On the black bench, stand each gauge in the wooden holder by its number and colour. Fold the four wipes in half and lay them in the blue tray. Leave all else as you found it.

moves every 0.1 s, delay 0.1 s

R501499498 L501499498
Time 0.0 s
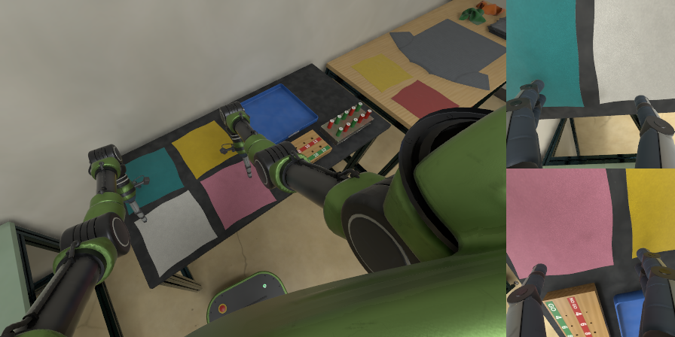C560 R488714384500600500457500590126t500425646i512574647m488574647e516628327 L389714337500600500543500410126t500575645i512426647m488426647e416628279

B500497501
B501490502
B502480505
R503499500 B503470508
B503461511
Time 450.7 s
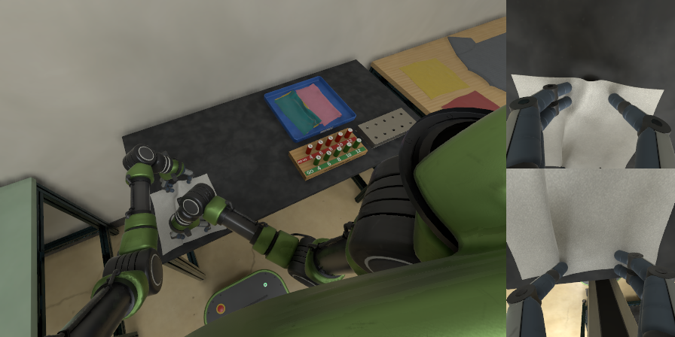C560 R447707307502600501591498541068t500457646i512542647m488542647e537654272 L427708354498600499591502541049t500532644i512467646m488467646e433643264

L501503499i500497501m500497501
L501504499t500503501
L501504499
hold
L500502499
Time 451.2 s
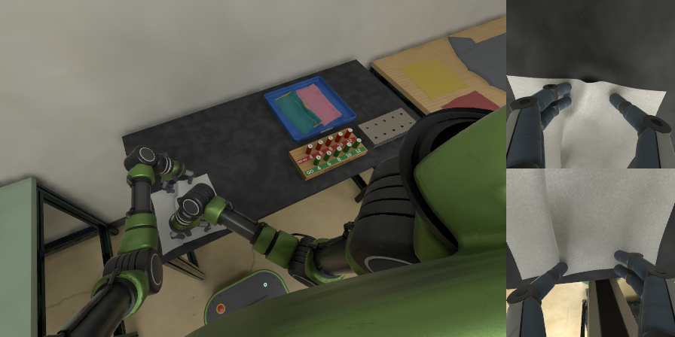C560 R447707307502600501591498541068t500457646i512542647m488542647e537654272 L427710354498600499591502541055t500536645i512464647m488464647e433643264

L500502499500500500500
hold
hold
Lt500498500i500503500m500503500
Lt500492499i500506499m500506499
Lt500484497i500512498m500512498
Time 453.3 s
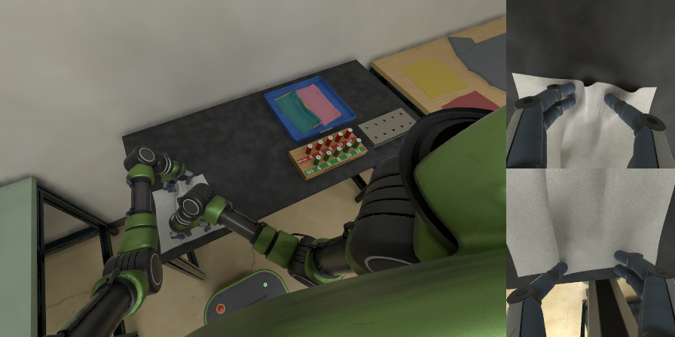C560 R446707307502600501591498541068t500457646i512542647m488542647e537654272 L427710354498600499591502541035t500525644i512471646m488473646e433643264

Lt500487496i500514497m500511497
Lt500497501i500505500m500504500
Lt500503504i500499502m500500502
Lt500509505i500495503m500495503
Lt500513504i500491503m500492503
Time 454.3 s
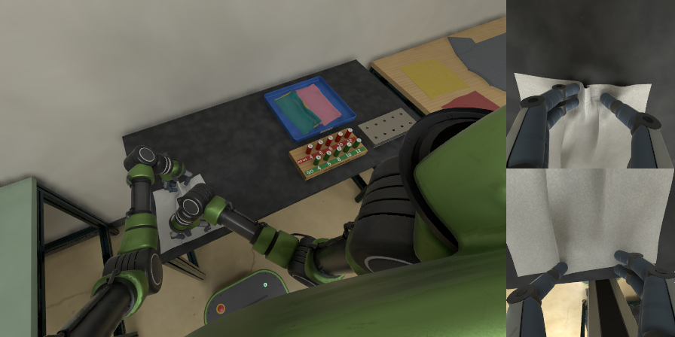C560 R447707307502600501591498541068t500457646i512542647m488542647e537654272 L427710354498600499591502541031t500523644i512475646m488475646e433643264

Lt500499501i500502500m500502500
Lt500487496i500511497m500511497
Lt500477491i500520494m500519494
Lt500475489i500521493m500520493
Lt500486495i500513497m500512497
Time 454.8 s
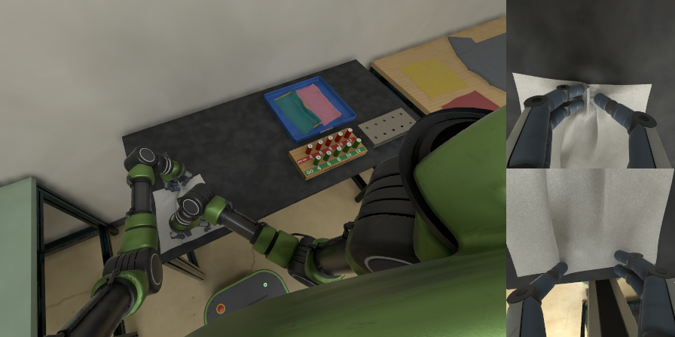C560 R446707307502600501591498541068t500457646i512542647m488542647e537654272 L427710354498600499591502541005t500509639i512487643m488487643e433643264

Lt500499502i500503501m500503501
Lt500503504i500500502m500500502
hold
Lt500504503i500499501m500499501
Lt500501502m500500501
Lt500498500i500502500m500502500
Lt500495498i500504499m500504499
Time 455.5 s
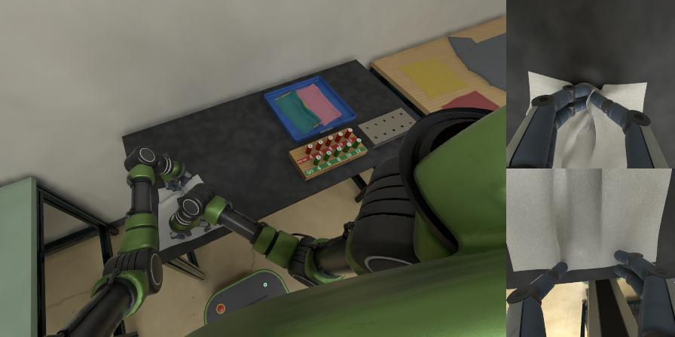C560 R447707307502600501591498541068t500457646i512542647m488542647e537654272 L427710354498600499591502541000t500508643i512491644m488491645e433643264

Lt500488494i500510496m500510496
Lt500483491i500514494m500514494
Lt500480488i500517492m500517492
Lt500480488
Lt500479488i500517492m500517492
hold
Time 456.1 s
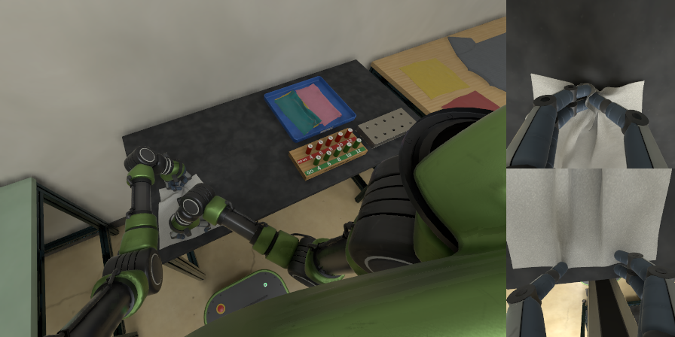C560 R447707307502600501591498541068t500457646i512542647m488542647e537654272 L427710354498600499591502541000t500506642i512492644m488493644e433643264

hold
R499498501 L500496499
R498496502t500503500i500497500m500497500 L500493499
R497494503t500506499i500495499m500495499 L499490499
R497495502t500502500i500497500m500497500 L499488498
R497496502t500508499i500494500m500494500 L499486498500500499500
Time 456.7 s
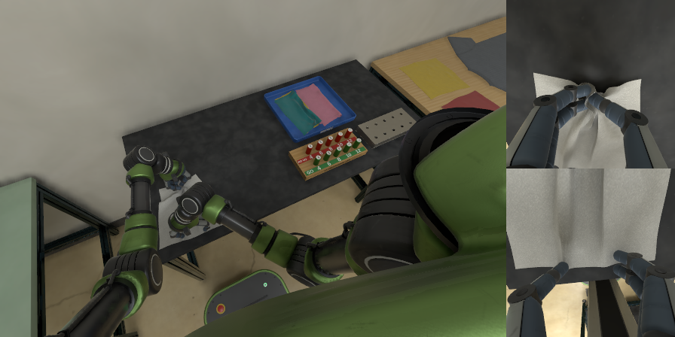C560 R446706307502600501591498541063t500460646i512540647m488540647e536654272 L427709354498600499591502541000t500506642i512492644m488493644e433643264

R497498502t500499500i500501500m500501500 L498486498
R497498503i500501500m500501500 L498485498
R497499503 L497485498501500499500
R498499503500500501500 L497485498
R498499502 L497486497
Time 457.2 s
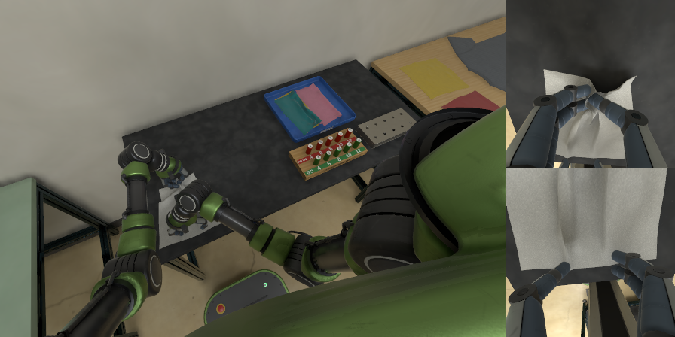C560 R444705309502600501591498541060t500461645i512539647m488538647e534654273 L426703353499600499591501541000t500506642i512492644m488493644e433643263

L498490498m500517491
L500494498
hold
hold
hold
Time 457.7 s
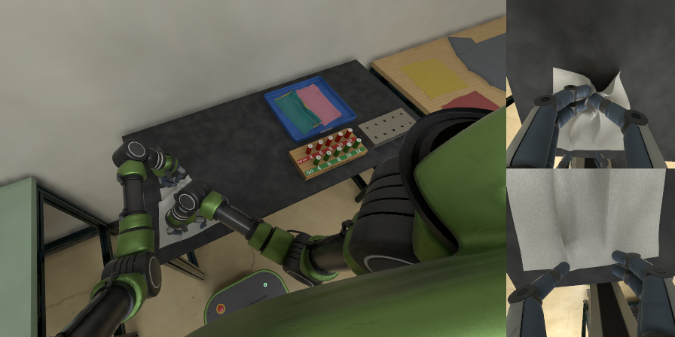C560 R444705309502600501591498541061t500460645i512539647m488538647e534654274 L425699353500600500591500541000t500505642i512492644m488493644e433644262

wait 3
R501500500
hold
hold
R501500501t500503500i500498500m500498500 L501494499
R500500502t500512498i500491499m500491499 L501489497
R499500503t500503500i500498500m500498500 L501485497
R499500503t500512498i500490499m500490499 L501484496
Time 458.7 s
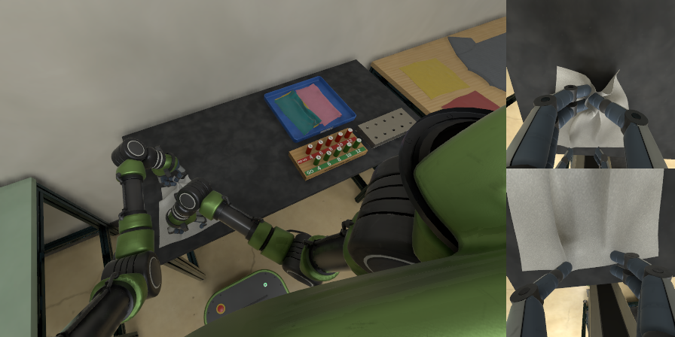C560 R444705310502600501591498541050t500467645i512534646m488534646e534654274 L425697353500600500591500541000t500505642i512492644m488493644e433644262

R499500503t500496501i500501500m500502500 L501484496
R499501503 L501485496
R499504503 L501489497
R500507501 L500493498
R500509500
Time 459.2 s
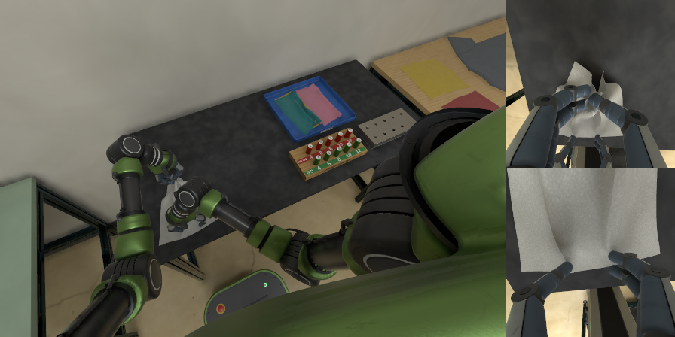C560 R443706312502600501591498541053t500464645i512534646m488535646e533654274 L425691352500600500591500541000t500505642i512492644m488493644e433644261

R500509499
R500508499
R501506499
hold
hold
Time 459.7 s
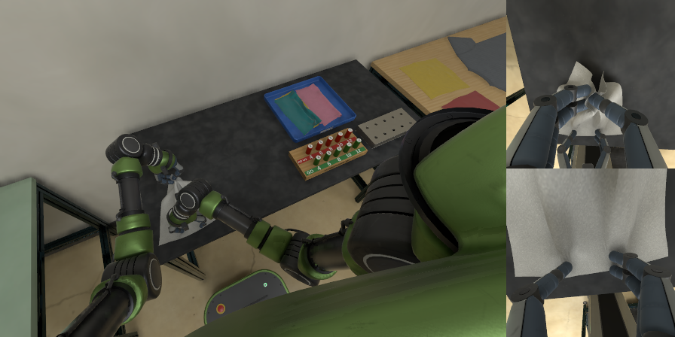C560 R443710312501600501591498541053t500464645i512534646m488535646e533654275 L425691351500600500591500541000t500505642i512492644m488493644e433644261

Rt500502500i500498500m500497500
Rt500508499i500494500m500494500
Rt500517496i500488498m500488498
Rt500523494i500484497m500484497
Rt500519495i500486497m500486497
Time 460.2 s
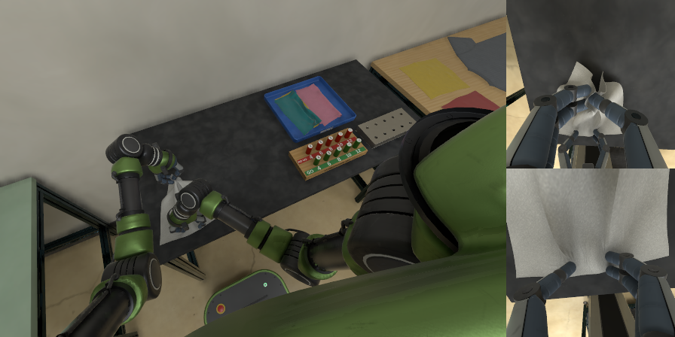C560 R443710312501600500591499541035t500474643i512527645m488527645e533654275 L425691352500600500591500541000t500505642i512492644m488493644e433644262

Rt500508499i500492499m500492499
Rt500501501 L501499499
Rt500495503i500501502m500502502
Rt500490504i500507503m500507503
Rt500487504i500510503m500509503
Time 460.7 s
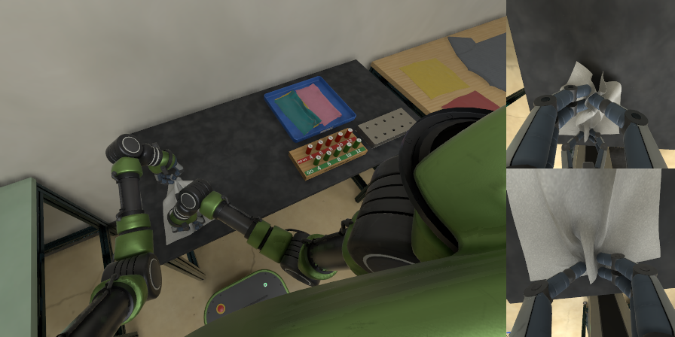C560 R443710312502600501591498541016t500484642i512517645m488518645e533654274 L425691351500600500591500541000t500505642i512492644m488493644e433644261

Rt500489503i500509502m500508502
Rt500491502i500508501m500507501
Rt500492501i500506500m500506500
Rt500492501m500505500
Rt500497501i500501500m500501500
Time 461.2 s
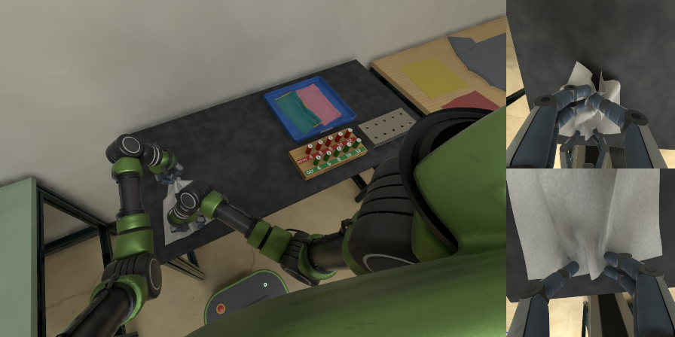C560 R443710312501600501591498541037t500474645i512528647m488528647e533654275 L425691352500600500591500541000t500505642i512492644m488493644e433644262

R500502499t500507499i500493499m500493499
Rt500517495i500485497m500485497
Rt500526490i500479494m500479494
Ri500483495m500483495
Rt500508498i500492498m500491498
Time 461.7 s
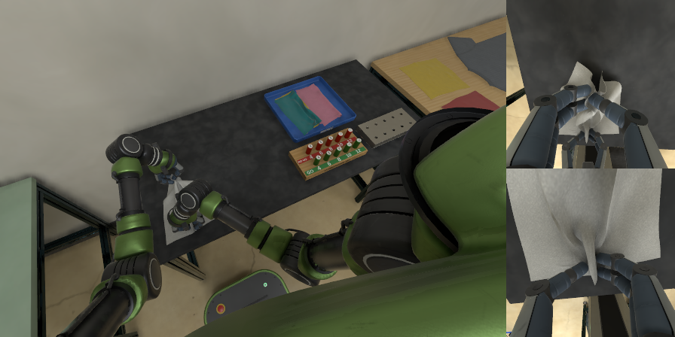C560 R443710312502600501591498541003t500493639i512513643m488513643e533654275 L425691352500600500591500541000t500505642i512492644m488493644e433644262

Rt500499502i500498500m500498500
Rt500492505i500504502m500504502
Rt500485506i500510504m500510504
Rt500484506i500511504m500512504
Rt500486504
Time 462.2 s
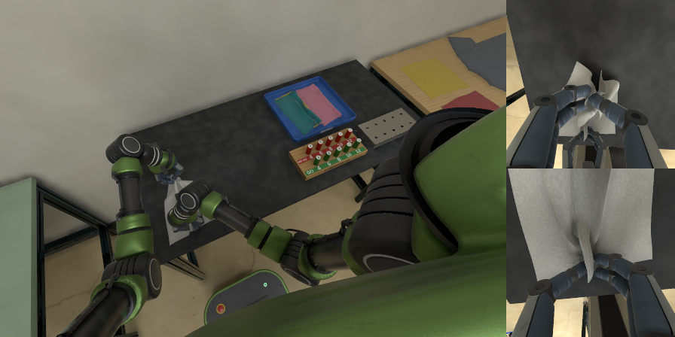C560 R443710312501600501591498541011t500486643i512515645m488514645e533654275 L425691351500600500591500541000t500505642i512492644m488493644e433644262

Rt500490503i500507502m500507502
Rt500491502m500506501
Rt500492502i500505501m500505501
Rt500501500i500498500m500498500
Rt500509497i500492498m500492498
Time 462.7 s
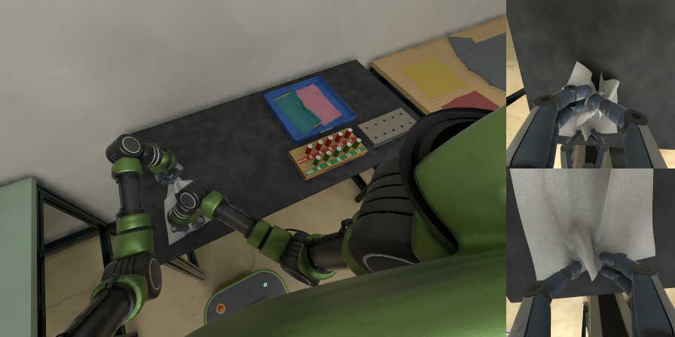C560 R443710312501600501591499541026t500478645i512521647m488522646e532654275 L425691352500600500591500541000t500505642i512492644m488493644e433644262

Rt500517494i500486496m500486496
Rt500519492i500484494m500483494
Rt500511496i500490497m500489497
Rt500501501i500497500m500497500
Rt500498502i500500501m500500501
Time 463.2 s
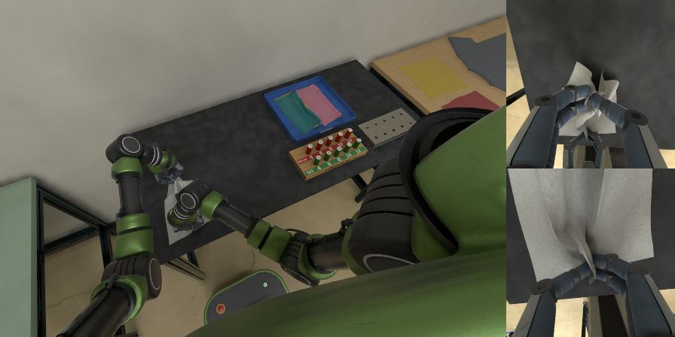C560 R443710312502600501591498541000t500494640i512509643m488508643e533654274 L425691351500600500591500541000t500505642i512492644m488493644e433644261

Rt500497503i500501502m500502502
Rt500502500i500498500m500498500
Rt500504499i500496499m500496499
Rt500511494i500490496m500490496
Rt500514493i500488495m500488495
Rt500518490i500484493m500485494
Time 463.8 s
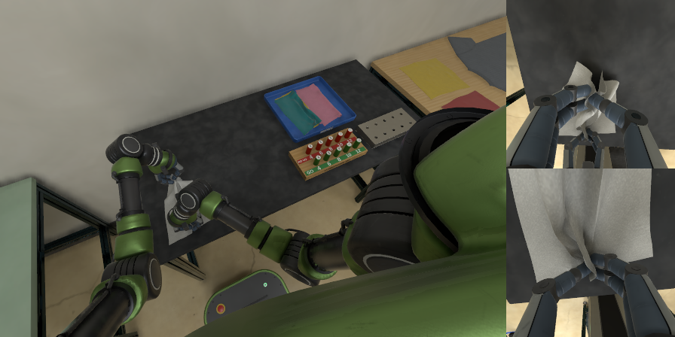C560 R443710312502600501591498541000t500495641i512507644m488506643e533654275 L425691351500600500591500541000t500505642i512492644m488493644e433644261

Rt500518489i500484492m500485493
Rt500519489i500483492m500485493
Rm500485492
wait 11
R501497499
R502494498 L501499500
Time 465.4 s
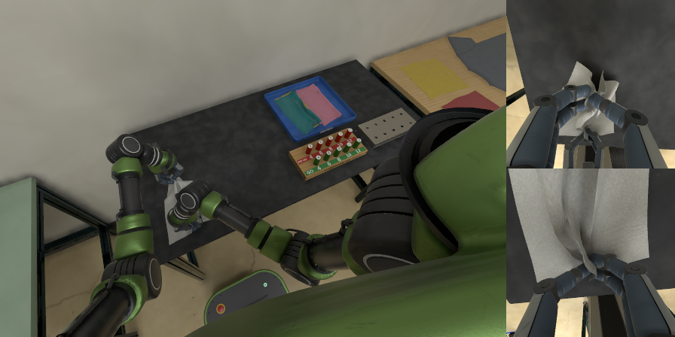C560 R443710312502600501591498541000t500496641i512507644m488505643e533654275 L425691351500600500591500541000t500505642i512492644m488493644e433644262

R502490497 L501499500500499500500
R503486497 L501498501
R503484497500499501500m500484492
R504483497 L501498501
R504483496i500483491 L502498501500499500500
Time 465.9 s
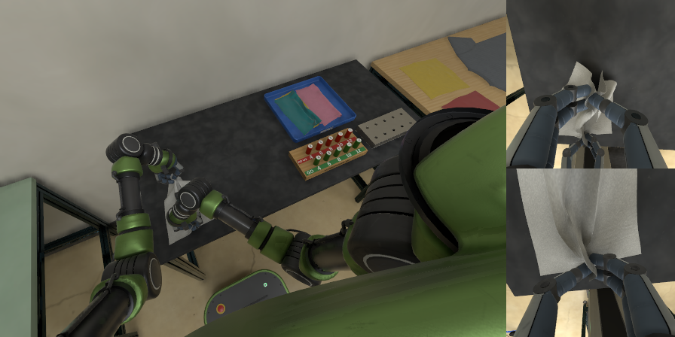C560 R444706311501600501591499541000t500496641i512507644m488505643e534654274 L425691352500600500591500542000t500505642i512492644m488493644e433644262

R505483496499499500500 L502497501
R505481497 L504495501
R507479499 L505493502
R509477500 L507491503
R510476500 L508490503
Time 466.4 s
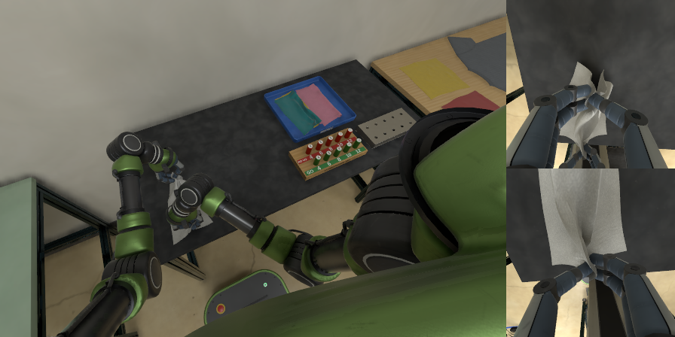C560 R446698310500600500590500543000t500496641i512507644m488505644e535654273 L426689353500600500591500542000t500505642i512492644m488493644e433644262

R511476500 L509490504
R512477500 L509490504
R515478502 L512489505
R518478504500500500500 L515488506
R521479507 L521486508
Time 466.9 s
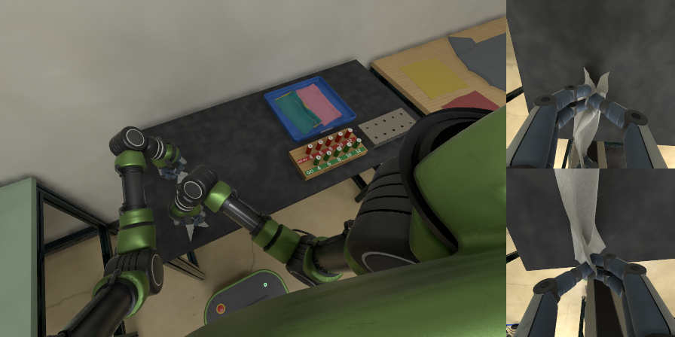C560 R450689311500600500590500543000t500496641i512507644m488505644e537654273 L430686355500600500591500543000t500505642i512492644m488493644e434643264

R524481509 L524486510
R526483510 L527486511
R528484510 L528487512
R529485511 L529488513
R531487512 L530489513
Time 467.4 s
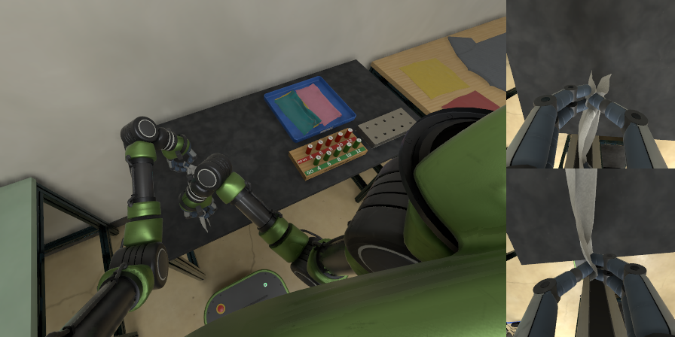C560 R460681315500600500591500543000t500496641i512507644m488505644e540654271 L439680359500600500591500542000t500505642i512492644m488493644e437641268

R532490514 L532491514
R534493515 L533493515
R535495515 L535495515
R536497515 L536496516
R536497516 L536497515
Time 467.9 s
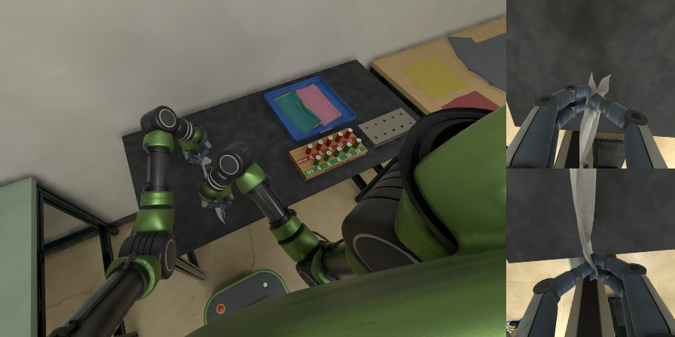C560 R474676321500600500590500543000t500496641i512507644m488505644e543655269 L453677366500600500591500542000t500505642i512492644m488493644e442638274

R534497515 L535496515
R529497513 L530497512
R522498509 L523497509
R513499505 L513498505
R506499501
